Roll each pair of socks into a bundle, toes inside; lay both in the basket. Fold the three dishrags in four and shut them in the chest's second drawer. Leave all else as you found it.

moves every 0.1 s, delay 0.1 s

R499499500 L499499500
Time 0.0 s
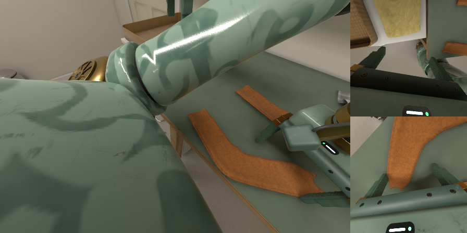C553 R557563268501600500471500596110e578505199 L502521348500600501529501404110e542495296 E573553

E492499
E471497
E440493
E407489
E377486
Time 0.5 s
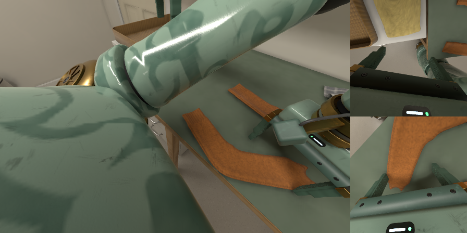C552 R554563273500600500462500593110e580505206 L491521348500600501538501408110e536495299 E567553

L500500499 E357484
R500500499 E346483
E347482
E360484
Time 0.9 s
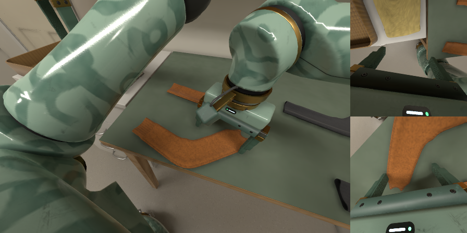C549 R525564294500600500419500559110e583506251 L432522325500600501581501442110e496496307 E535549

E383486
E414490
E449494
hold
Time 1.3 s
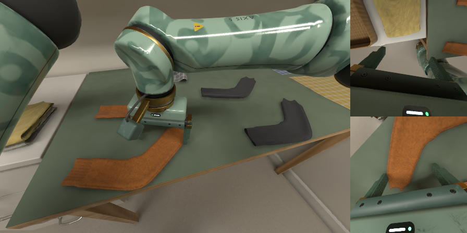C545 R490565296500600500400500509110e562507289 L394523276499600500600501491110e458497293 E505546

hold
hold
hold
hold
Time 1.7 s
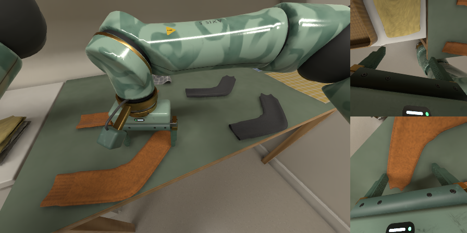C545 R484566295500600500400500501110e556507294 L391523267499600500600501500110e453498289 E500545

hold
E497500
E480496
E451490
E416483
E386477
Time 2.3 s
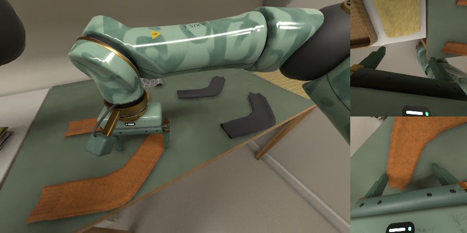C543 R477566293500600500401500490110e549508300 L387524254499600500599501511110e447498283 E494544

E369474
E368474
E384477
E414483
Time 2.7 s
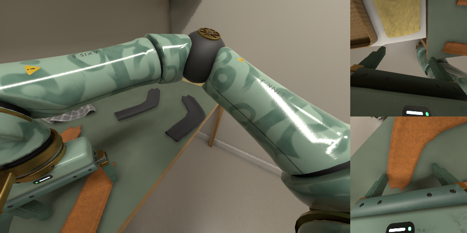C537 R449568271500600500419500441110e507510313 L391526193499600500580501559110e428500247 E463538

hold
hold
hold
hold
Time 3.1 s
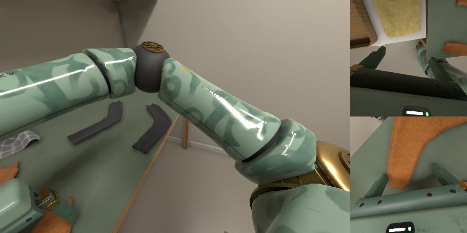C535 R441569258500600500435500424110e488511312 L402527168499600500565501576110e425501230 E450535

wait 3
E505495
E526477
E558449
E591420
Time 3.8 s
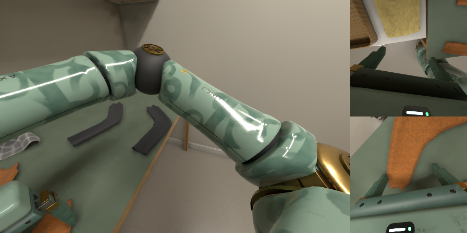C533 R441570259500600500434500425110e490511312 L401527170499600500566501575110e426502231 E451534

E613401
E618397
E604409
E574436
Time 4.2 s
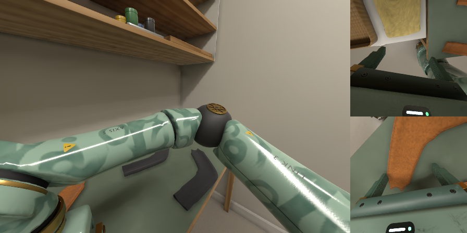C512 R459578277500600500409500458110e524520307 L386536212499600500591501542110e433510258 E475513

hold
hold
hold
hold
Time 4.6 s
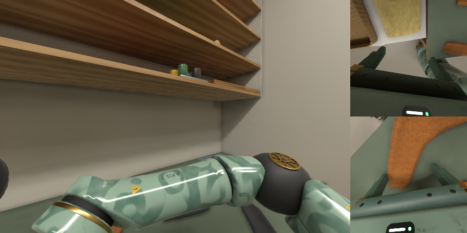C500 R473583286500600500402500482110e544525299 L386541241499600500598501518110e443515274 E490500

hold
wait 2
E509501
E531505
E564510
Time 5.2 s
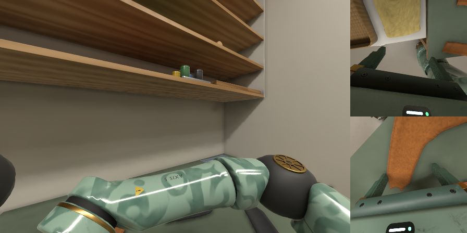C500 R474583287500600500401500484110e545525298 L387541243499600500599501516110e444515275 E491500

E598516
E625521
E640524
E643524
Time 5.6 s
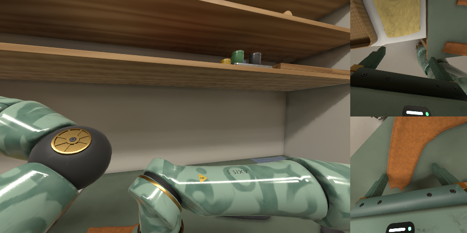C504 R500582292500600500403500524110e570524274 L403540287499600500597501476110e468514293 E514504

E631522
E607518
E572512
hold
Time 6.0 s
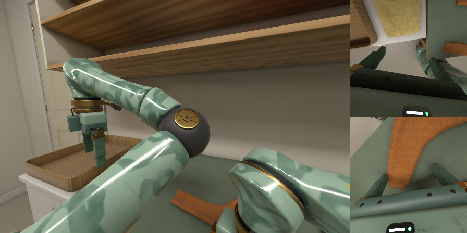C509 R534580283500600500429500570110e585522232 L448538328500600501571501430110e507512300 E545509

hold
hold
hold
hold
hold
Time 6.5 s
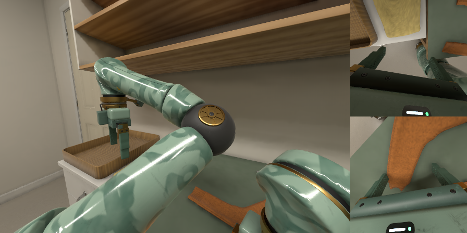C510 R539579280500600500436500577110e585521224 L457537333500600501565501424110e514511299 E550510

hold
R499498500 L499498499
R499494500e497493498 L498495499e498496499
R499490499e495486496 L498490499e496492499
R499485499501500499500e494481495 L498485498e496488497
R499482499e493479494 L499482498501500499500e495485495
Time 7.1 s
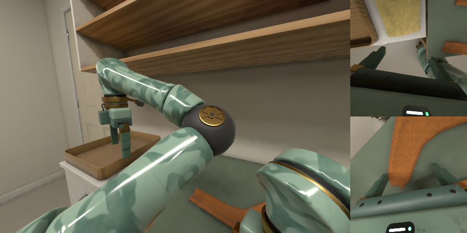C510 R540579281501600501436500577110e585521225 L458537333500600501564501424110e515512300 E550510

R499478499e491476493 L500479499e494481493
R499474499e490473493 L498475499e493478492
R499473499e490473493 L498473499e492477492
R499479500e492479494 L500479499e494482494
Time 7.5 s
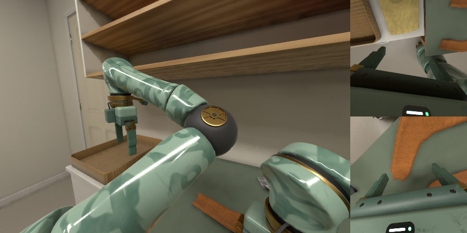C510 R544578284501600501436500577110e586519225 L461536336501600502564501424110e516513300 E550510

R500479500e491478494 L500479500e494481494
R499478499e491476494 L499478499e494480493
R499477499e491476494 L498478499e494480493
R499478500e491478495 L500478500e494481494
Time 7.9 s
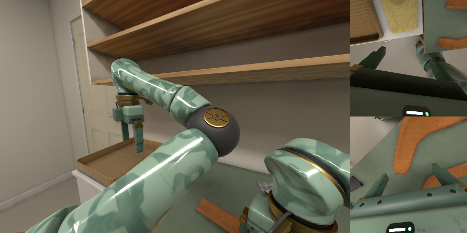C510 R548578287501600501436500577110e586519226 L465536339501600502565501424110e517514301 E550510

R500479500e491478495 L500479500e494481494
R500481499e493480495 L499482499e495483495
R500480499e492479495 L499480499e495482494
R500479500e492479495 L500479500e494481495
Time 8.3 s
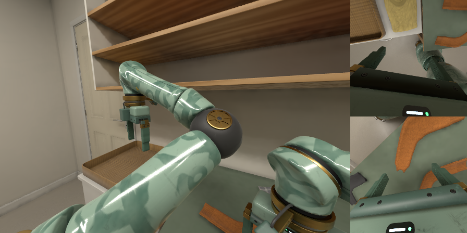C510 R552579290501600501436500577110e586519227 L469537343501600501565501424110e519515302 E550510

R499478500e491477496 L500477500e494479494
R499477500e491476495 L500477499e494478494
R499476500e491476495 L500476499e494478494
R500475500e491476495 L500476500e493477494
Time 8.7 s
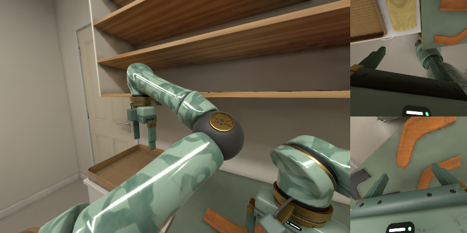C510 R556579294501600501436500577110e586519228 L473537346501600501565501424110e520516303 E550510

R500478500e492478496 L499478500e494479495
R500478500e492478496 L499478500e494480495
R500479500e492479496 L500479499e494481496
R500481499e494482497 L500482499e495483496
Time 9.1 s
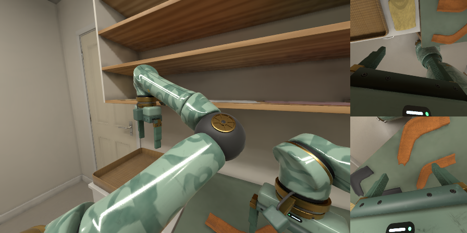C510 R560579297501600501436500577110e586519230 L477537349501600502565501424110e521517303 E550510

R499481499e494482497 L500481500e495482496
R499481500e493481497 L500480500e495481496
R499480500e493480498 L500480500e495481496
R500479500e493479497 L500479500e495481496
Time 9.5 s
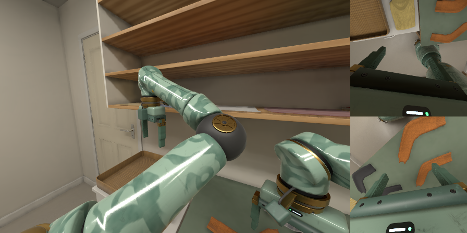C510 R562580299501600501436500577110e586519231 L480538352501600501565501424110e522518304 E550510

R500478500e493479497 L500478500e495480496
R500478500e493479498 L500478499e495479496
R500478500e492478498 L500478500e495478496
R500478500e492477498 L500478500e495478497
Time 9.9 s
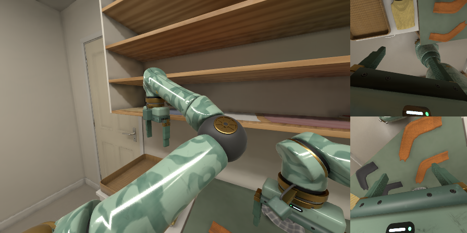C510 R566580302501600501436500577110e586521233 L483539355501600502565501424110e523519305 E550510

R500480500500500501500e493479498 L500479500499500500500e495480498
R500483500e495482499 L500482500e497483498
R500487500e496486499 L500488500e498488498
R500491500e497490500 L500492500e499492498
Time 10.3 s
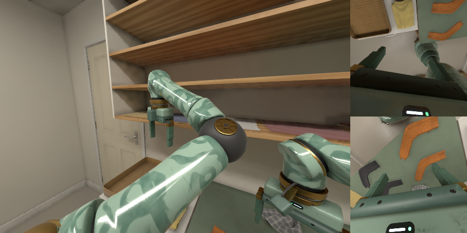C510 R569582305500600501436500577110e586521235 L486540357500600501565500424110e524520306 E550510

L501496500
hold
L500499500500500501500
hold
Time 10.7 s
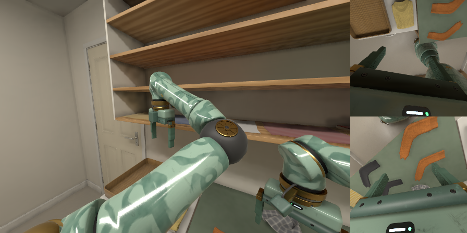C510 R569583305500600501436500577110e586521235 L487541358500600501565500424110e524520306 E550510

L499498499
hold
E489509
E463529
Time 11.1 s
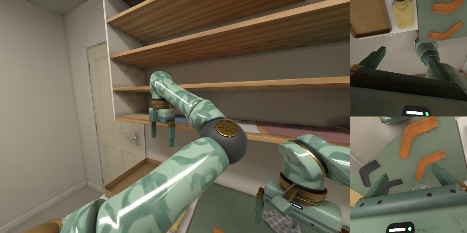C510 R569583305500600501436500576110e586521235 L487540358500600501565501424110e524520306 E550510

E429557
E396583
E373601
E366607
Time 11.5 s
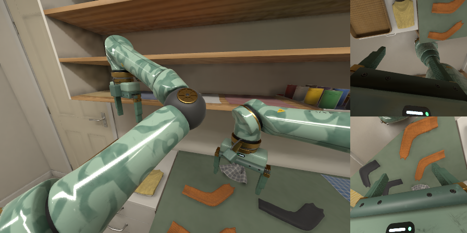C523 R543577323500600501416500554110e579515260 L449535349499600500584501446110e500514311 E533524

E376600
E401580
E437551
hold
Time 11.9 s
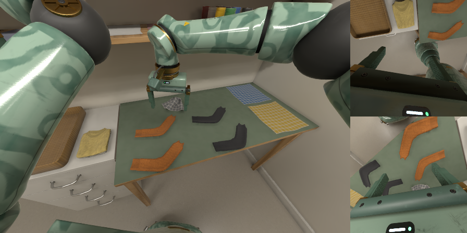C546 R492568336500600501400500508110e554506298 L397526314499600500600501492110e459505305 E504547

hold
hold
hold
hold
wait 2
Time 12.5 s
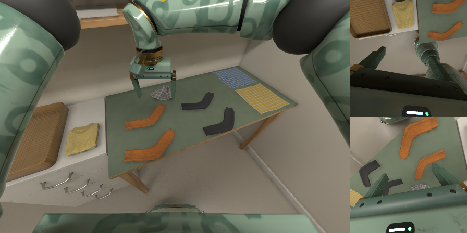C550 R484567336500600501400500501110e549505303 L391525308499600500600501500110e454504302 E500550

B502499508
B505496522
B508493539
B512491553
B514490564
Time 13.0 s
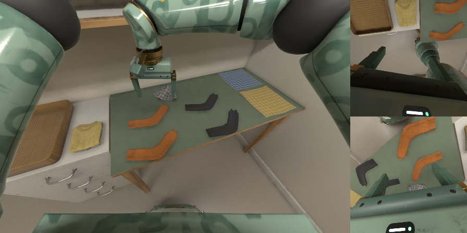C550 R484567336500600501400500501110e549505303 L391525308499600500600501500110e454504303 E500550

B516489569
B516488570
B515489567
B513491558
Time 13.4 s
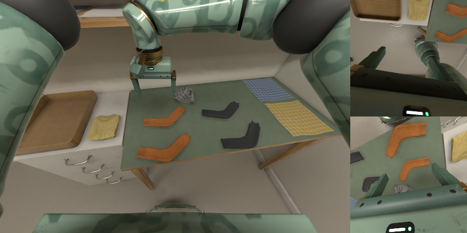C550 R484567336500600501400500501110e549505303 L391525308499600500600501500110e454504302 E500550

B510492546
B506495529
B503498513
R501499499
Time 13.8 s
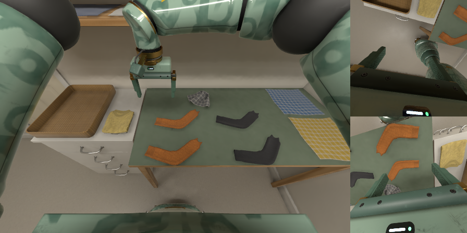C550 R484567336500600501400500501110e549505303 L391525308499600500600501500110e455504302 E500550

hold
hold
hold
hold
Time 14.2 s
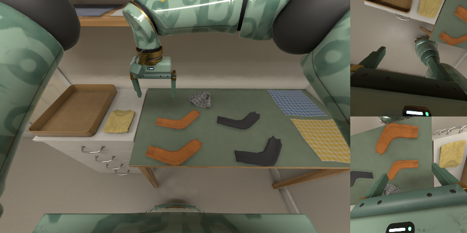C550 R484567336500600501400500501110e549505303 L391525308499600500600501500110e454504302 E500550

R500504500e500504501 L500504500e500504501
R500511500e501510503 L500511500e500510503
R500519500e501517505 L500518501e501517505
R500524501e502521506 L500523501e501522506
R501527500499500500500e502524507 L501527501e501526508
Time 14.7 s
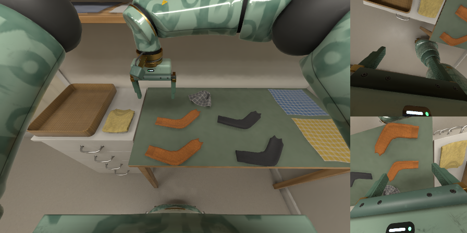C550 R484568335500600501400500501110e549506303 L391526307499600500600501500110e455505303 E500550

R501525500e503523507 L501525500499500500500e501525507
R500524500e503523508 L500524500e500524507
R500520499e503521507 L500520499e500520506
R500520499e503521507 L500520499e500520506
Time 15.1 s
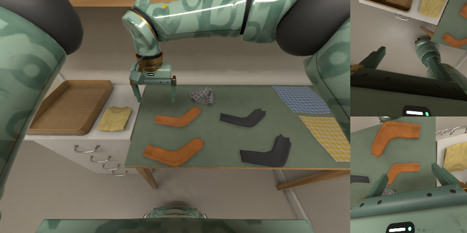C550 R484570331500600500400500501110e550506302 L391527303499600499600501500110e455506302 E500550

R500522499e503521508 L500521499e501521506
R500523500e503522508 L500523500e500523508
R500520499e503520507 L500521499e501520507
R500519498e503520507 L500520498e501520507
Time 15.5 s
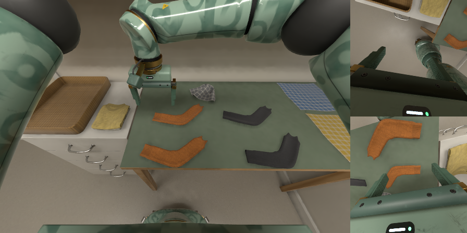C550 R484569327500600500400500501110e551505301 L391527299499600499600501499110e455505300 E500550

R501517498e503519507 L501517498501500500500e500518506
R501512499501500500500e503515506 L500512498e500512504
L500505497e501504501
R500499498 L500500497e499500500
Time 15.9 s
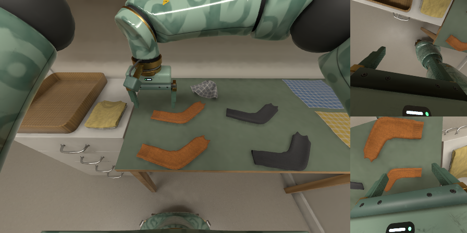C550 R484567322500600500400500501110e553503299 L391525294499600500600501500110e455502298 E500550

hold
hold
hold
R505503499500508500497
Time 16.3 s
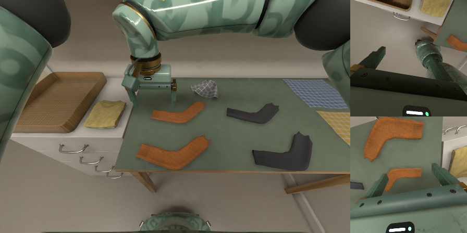C550 R484566322499600501400499501110e553502299 L391524293499600500600501500110e455502298 E500550

R509504497500515500493
R512505497500519500500
R512506497500519500497
R512506497500519499500
